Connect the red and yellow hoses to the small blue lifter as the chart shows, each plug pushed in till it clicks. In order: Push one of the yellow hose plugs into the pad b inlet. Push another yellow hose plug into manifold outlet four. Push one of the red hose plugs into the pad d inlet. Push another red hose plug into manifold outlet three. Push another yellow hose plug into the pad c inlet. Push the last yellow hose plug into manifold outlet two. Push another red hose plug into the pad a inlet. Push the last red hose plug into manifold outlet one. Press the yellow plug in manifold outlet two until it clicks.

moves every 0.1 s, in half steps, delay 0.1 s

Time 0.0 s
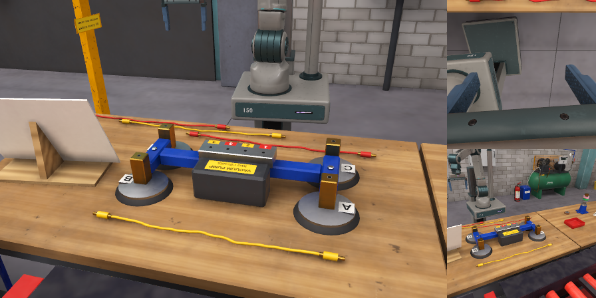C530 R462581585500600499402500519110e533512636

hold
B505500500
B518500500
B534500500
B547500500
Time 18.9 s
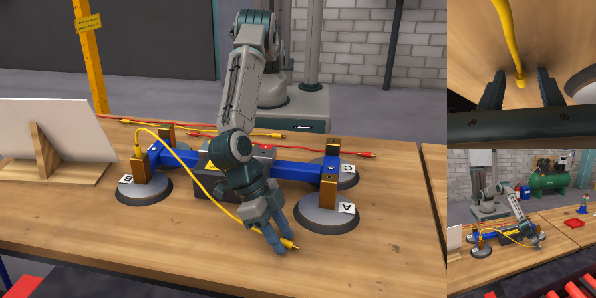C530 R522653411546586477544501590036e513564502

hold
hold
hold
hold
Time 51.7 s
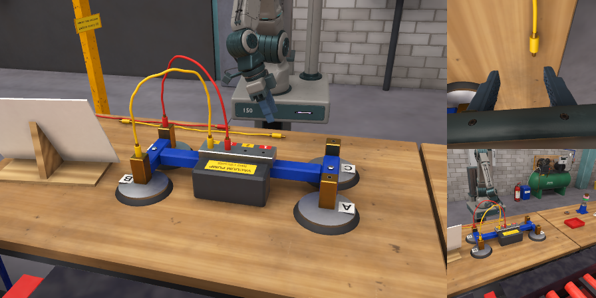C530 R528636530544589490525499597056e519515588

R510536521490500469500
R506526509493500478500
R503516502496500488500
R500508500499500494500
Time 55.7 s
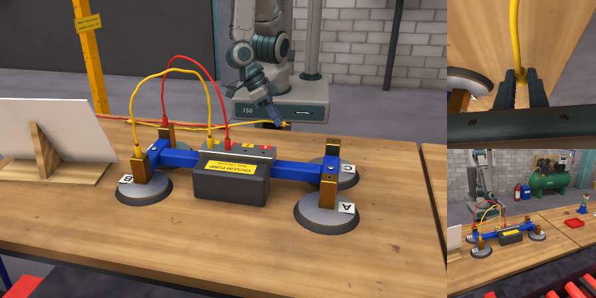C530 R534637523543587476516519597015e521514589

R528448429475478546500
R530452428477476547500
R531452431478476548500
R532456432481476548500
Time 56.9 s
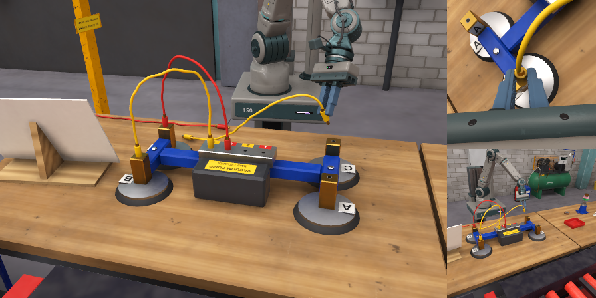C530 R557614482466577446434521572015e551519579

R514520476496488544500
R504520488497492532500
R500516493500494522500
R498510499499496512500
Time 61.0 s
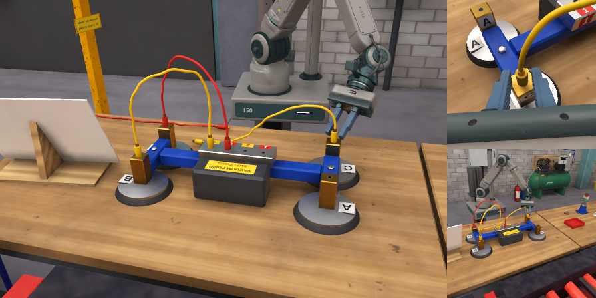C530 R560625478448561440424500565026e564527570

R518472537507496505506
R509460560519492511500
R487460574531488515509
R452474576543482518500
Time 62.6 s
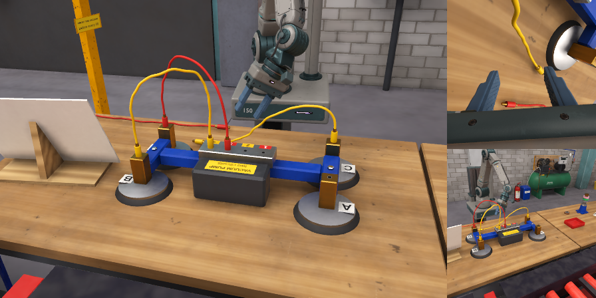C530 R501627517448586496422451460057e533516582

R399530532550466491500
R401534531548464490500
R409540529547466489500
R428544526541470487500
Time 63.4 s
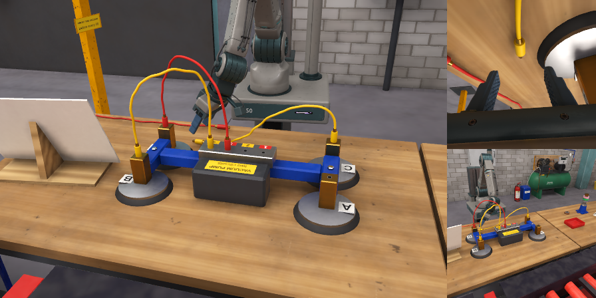C530 R471642527456586526446499416057e518526565

R500504500
hold
hold
R501510498500502500468
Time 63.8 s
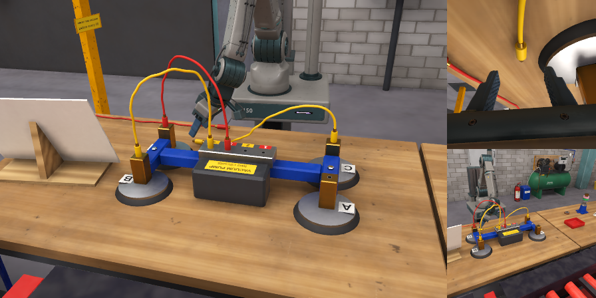C530 R471643527456586527447500415057e518526564

R503520495500504500500
R505526493500506500500
R503530495500506500500
R501528498
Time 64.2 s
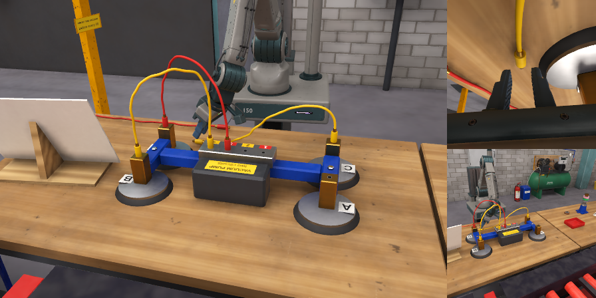C530 R471647526457586529444500417025e517529560

R500526500
R500520500
R500518500
R500514500
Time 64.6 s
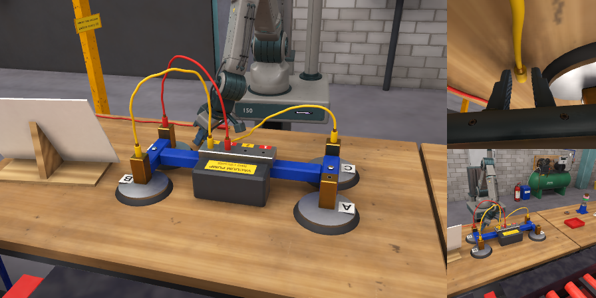C530 R471652526457586529443500418025e516532557

R500510500
hold
R500508500500500500476
hold
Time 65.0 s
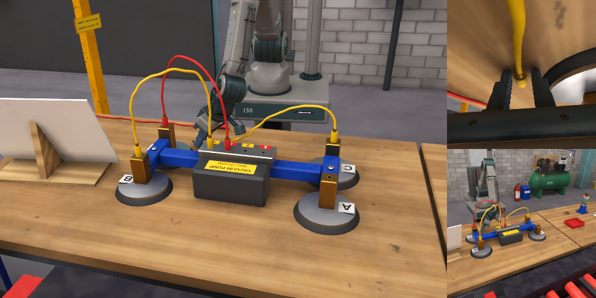C530 R471653526457585529443499418025e517532556

hold
R500508500
hold
hold
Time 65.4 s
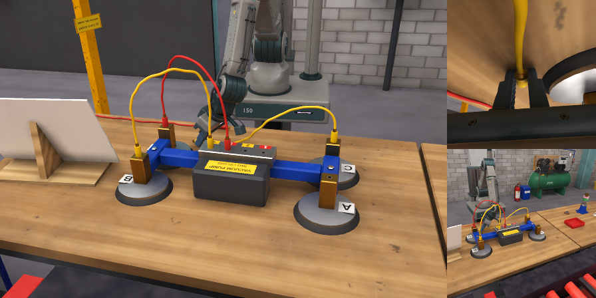C530 R471653526457585529443499418015e517532556

hold
hold
R502490497492502497500
R506470495482506495500
R514446490470510494500
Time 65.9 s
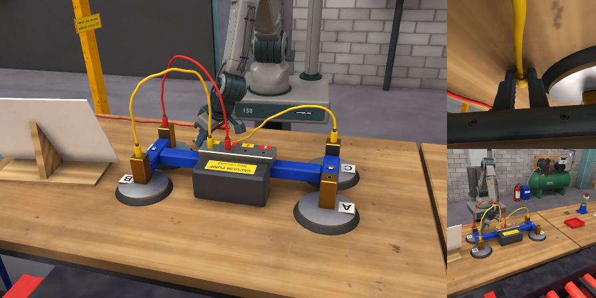C530 R472651525459588525442495419015e517529560

R525432486462514491500
R535428478458516487500
R542428475454518485500
R548432473453518484500
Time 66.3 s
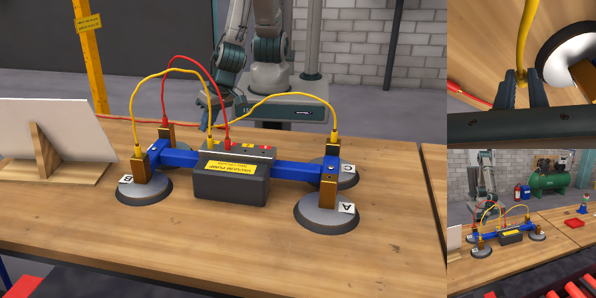C530 R479636521468595501432477431015e520518578

R553434469452520481500
R554438464454520478500
R553440462455518474500
R551444455456518472500
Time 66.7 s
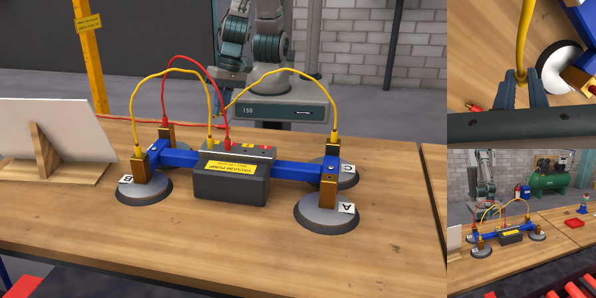C530 R490622514481594472419469451015e525512595

R548446448457518470500
R543454438458518466500
R537462426458516466500
R529474413462514466500
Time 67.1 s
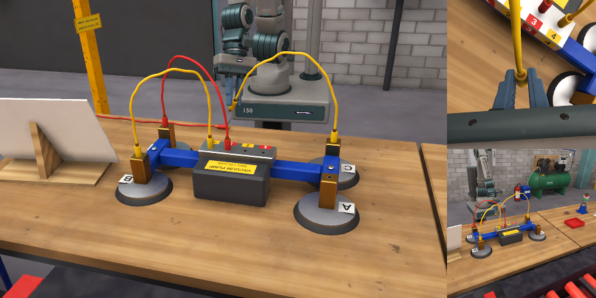C530 R499612501496584446407477471015e526511600

R523484404467512467500
R516498394470510469500e427522447
R511512390475506473500
R506526404480504479500e400542437
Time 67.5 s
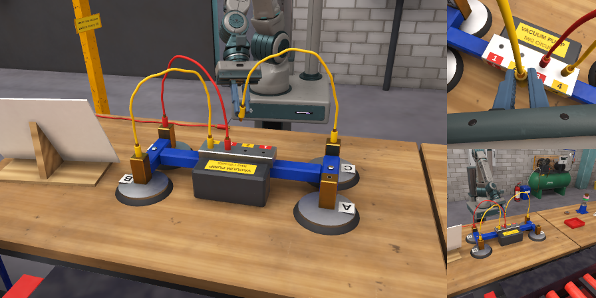C530 R503611480508570429402493482015e512516589

R505534426484504484500e425542443
R503534458490502490500
R501530481
R500516493
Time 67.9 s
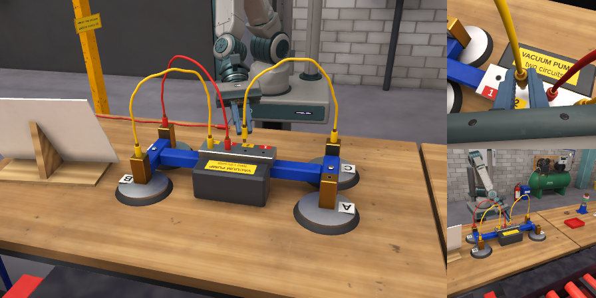C530 R504618470512564424401500484015e503522579

R501508498
hold
hold
R501504498
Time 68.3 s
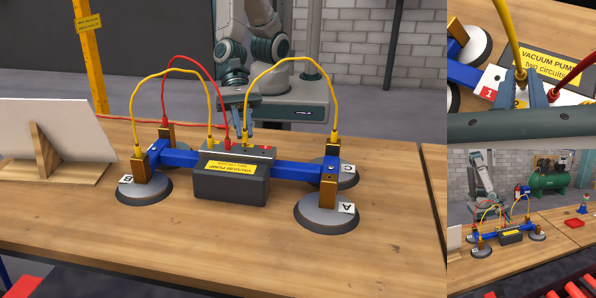C530 R504619469512564424401499484015e503522578

R501510498
R501512498
R500512500
R499512502
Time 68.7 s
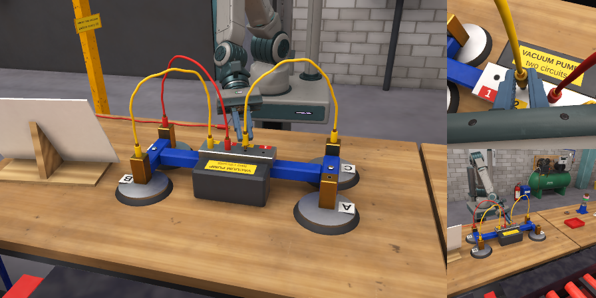C530 R504622469512564424401499484015e504523577

R500514500
R501512498
R500510500
hold
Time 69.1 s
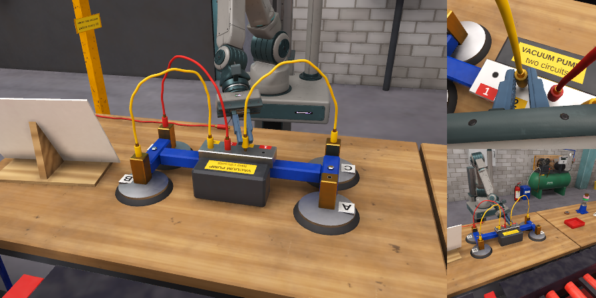C530 R504623469512564424401499484015e504523575

hold
hold
R500514500
R500520500
R498524499
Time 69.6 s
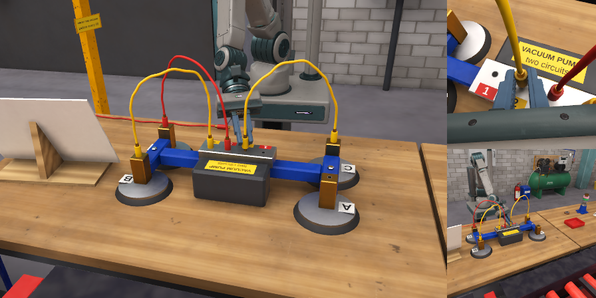C530 R504624469512564424401499484015e505524574

R498524499
R500528497
R500528497
R500514500
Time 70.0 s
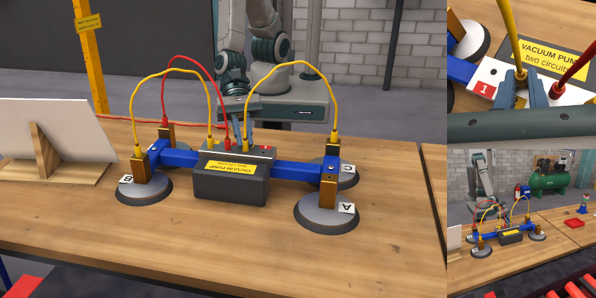C530 R504626469512563423401499484015e505524572

R500508500
R500502500
R500496500
hold
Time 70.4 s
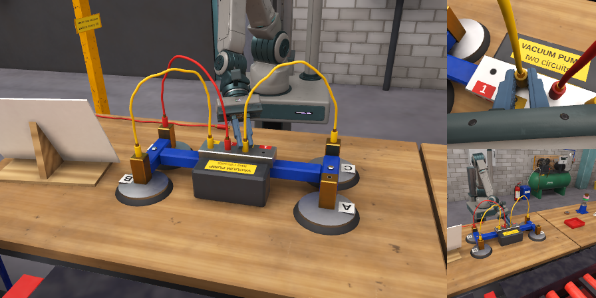C530 R504626469512564424401500484015e505524573

hold
R500496500
R500500500
hold
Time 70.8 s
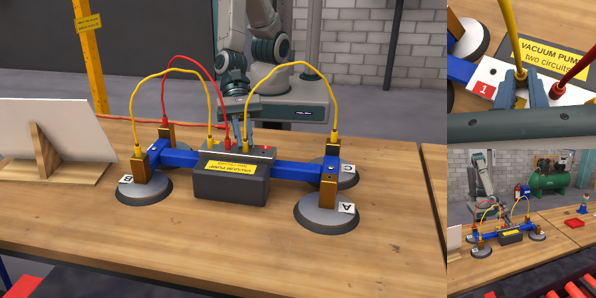C530 R504626469512564424401500484015e505524573

hold
hold
R500500500500500500511
hold
hold
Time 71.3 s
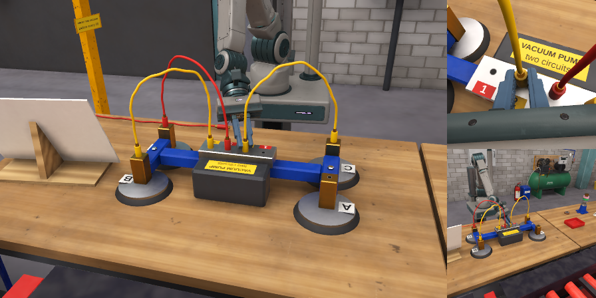C530 R504626469512564424401499484026e505524573

R499500502
hold
R499490516501502498500
R495476535502504494504
R494466564505506486500
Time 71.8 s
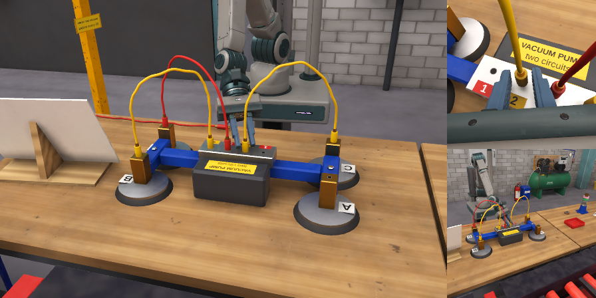C530 R504625471512565425401501485027e506522577

R494464586510512475508
R497474598516518463500
R502490602523524453508
R506510599531530446500
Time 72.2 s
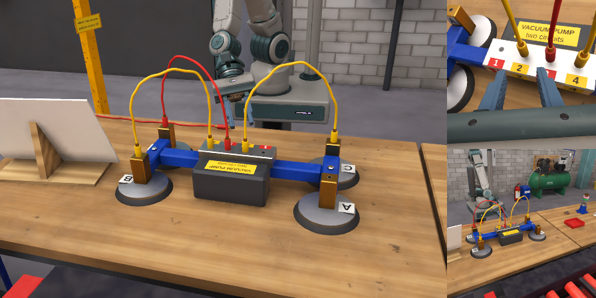C530 R503618490518567428403522496046e509515593

R507522595536536442507
R505526591538538441500
R501526589540540443503
R494524589543540445500
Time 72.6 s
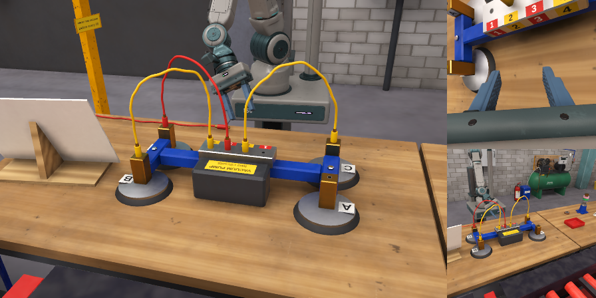C530 R504622510530574440423556530056e513513598

R485522587545540449500
R475522588548542453500
R468520585549542454500
R462522583551542458500
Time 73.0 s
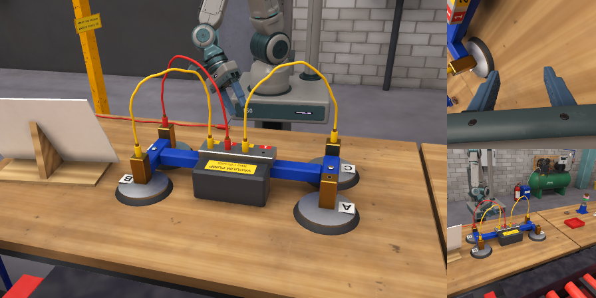C530 R500627528542578454460562568056e510514599

R460526582555542460500
R462534576555544463500
R462540569557544467500e442524482
R469544554554540472500
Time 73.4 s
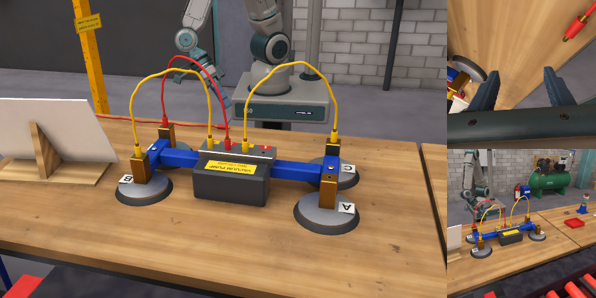C530 R492633545552580469501535594056e501517596

R482544536546534479500
R493538517535524485500
R498526506524516490500
R499514504513508495500
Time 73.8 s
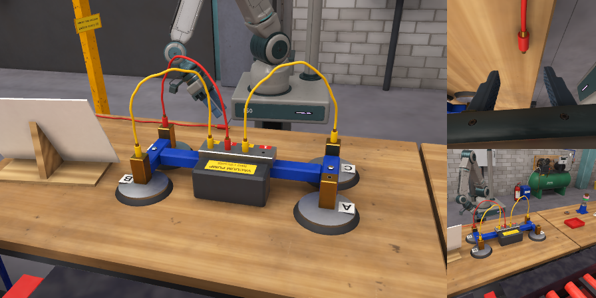C530 R488641551559579481526504596056e493522591

hold
hold
hold
R497510500499500502484
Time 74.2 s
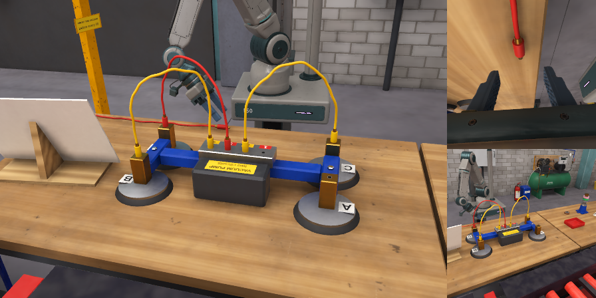C530 R488642552559579483528500596056e492523590

R497522500
R497530500
R497534500
R497532500
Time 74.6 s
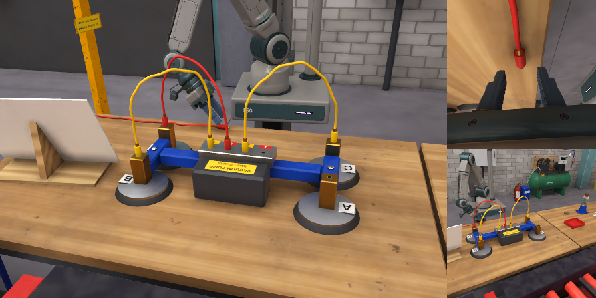C530 R488648552559579483528500596040e488526588

R500528500
R500522500
R500518500
R500512500
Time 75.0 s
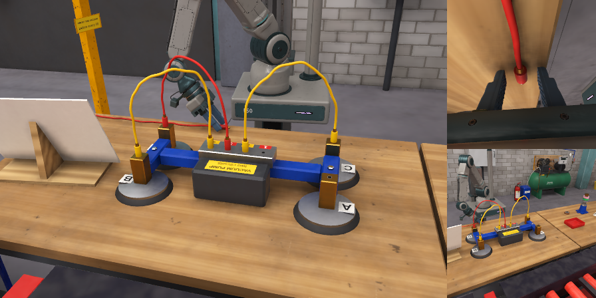C530 R487653552559579483528500596039e484528586

R500508500
R500508500500500500461
hold
hold
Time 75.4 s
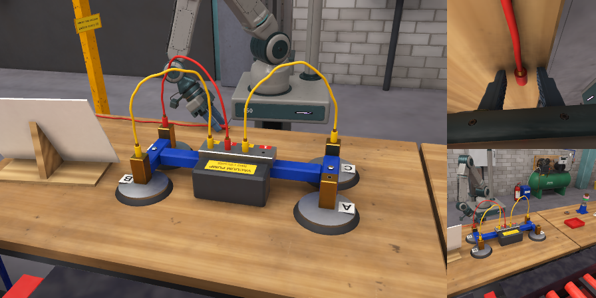C530 R487653552559578482528501596015e484529586

hold
hold
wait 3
R505486496500500503500
R511460495
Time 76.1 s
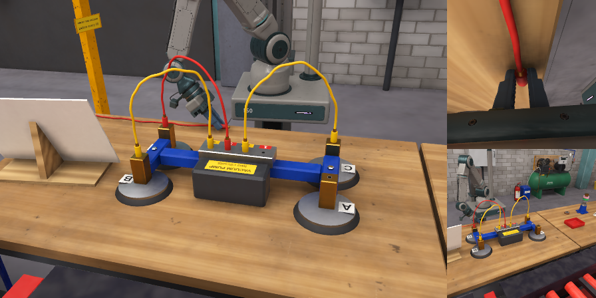C530 R487653552559579482528500596015e485528586

R523428494499500504500
R536410491497498508500
R556408483494496513500
R574412478492496514500
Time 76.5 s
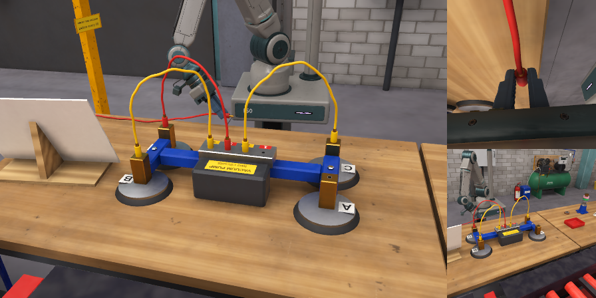C530 R493638550555581482527503596015e504517595

R586420475493496517500
R592428474492496519500
R597436473491494520500
R598442471491494523500
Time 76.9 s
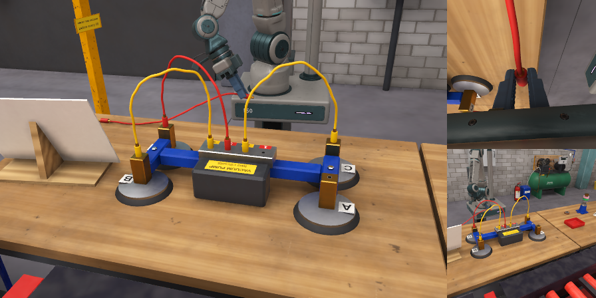C530 R512621545544587478523512596015e530510610

R598446468491494528500
R594450466489492534500e586510577
R587458466489488541500e576514565
R576466465487486547500
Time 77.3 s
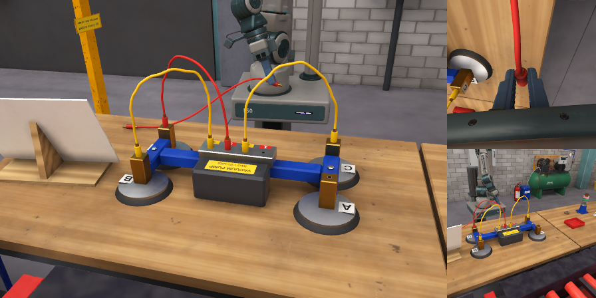C530 R533610538525593474514524596015e548512626

R561476465488484552500
R547484467492484558500e540510513
R535492468496484558500e527506492
R523498470497484557500e517502475
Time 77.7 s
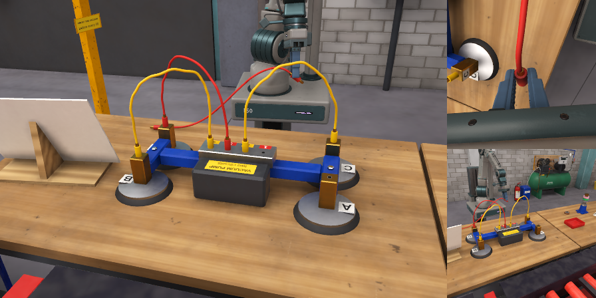C530 R545605531490594468491531595015e557514629

R513502470498486552500e504496459
R510502468500488546500e508496447
R507502461502490543500e531506446
R507502459502492536500e559518451
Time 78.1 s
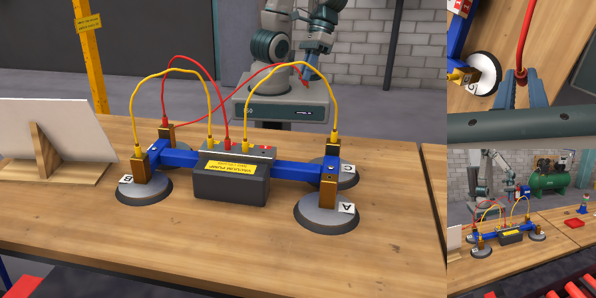C530 R548606524460585466472524593015e560514619

R508502454504494529500e586532460
R505504450505494528500e600542462
R505506437505496528500
R504506410504496529500
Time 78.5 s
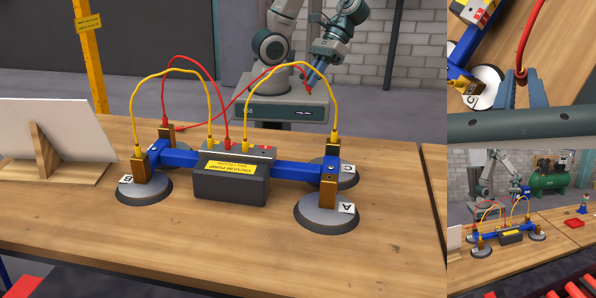C530 R550606514443575466463514592015e580522609

R501508386504496525500
R499508375505496521500e554566391
R495506375502496514500e531560390
R493506373500498507500e514558393
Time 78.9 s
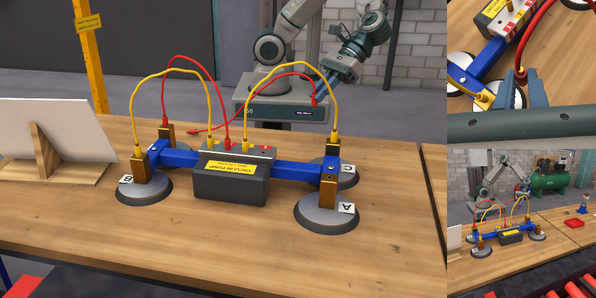C530 R550608490431565468460503592015e593537587

R496508373499498504500e501558393
R495508375e491562394
R495510375499498502500e483568395
R495514375499498502500e477578394
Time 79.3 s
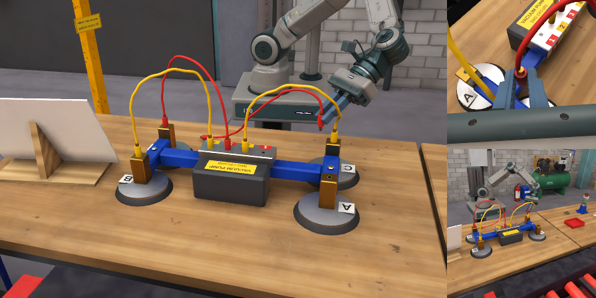C530 R549610463429563468460501591015e592551564

R494520383499498504500e477588401
R495524402e475586417
R499526428
R498524457
